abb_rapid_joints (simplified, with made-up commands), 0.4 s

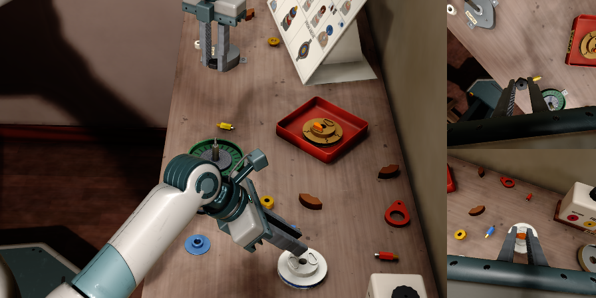R joints 60 59 -46 109 -124 75 35, 723 -384 72, 68 9 -73, 12 -99 0, 21. L joints 107 24 -92 90 -75 95 119, 627 86 141, 0 0 -100, 80 -60 0, 28. Torso joints 591. Base. Camera 513 -1127 951, 8 75 -66, 99 -11 0
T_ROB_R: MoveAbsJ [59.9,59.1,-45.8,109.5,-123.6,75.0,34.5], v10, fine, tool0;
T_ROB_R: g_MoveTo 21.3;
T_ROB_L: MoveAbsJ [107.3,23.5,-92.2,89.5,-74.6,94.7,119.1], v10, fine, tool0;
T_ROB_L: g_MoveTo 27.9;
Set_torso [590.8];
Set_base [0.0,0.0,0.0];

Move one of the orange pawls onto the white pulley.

T_ROB_R: MoveAbsJ [61.4,58.7,-46.5,106.9,-120.4,78.2,32.1], v40, fine, tool0;
T_ROB_R: g_MoveTo 0.0;
T_ROB_L: g_MoveTo 0.0;
Set_base [0.1,0.0,0.0];
